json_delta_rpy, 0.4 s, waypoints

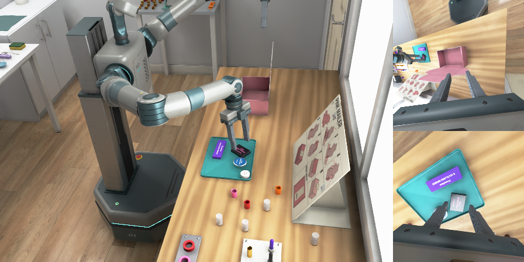R 637 -332 53, 14 -11 -98, 61 79 0, 66. L 690 253 316, 1 -47 -88, -1 88 -47, 46. Base. Camera 787 -1622 1104, -20 77 -60, 98 19 -8

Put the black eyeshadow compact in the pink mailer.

{"right": {"position": {"x": 0.4, "y": -2.0, "z": -32.0}, "rotation": {"roll": -0.2, "pitch": -0.1, "yaw": 0.4}}, "left": {"position": {"x": 0.5, "y": -0.5, "z": 0.8}, "rotation": {"roll": 0.8, "pitch": 0.1, "yaw": 0.5}}, "base": {"forward": 0.2, "left": -0.3, "turn_left": -0.1}}
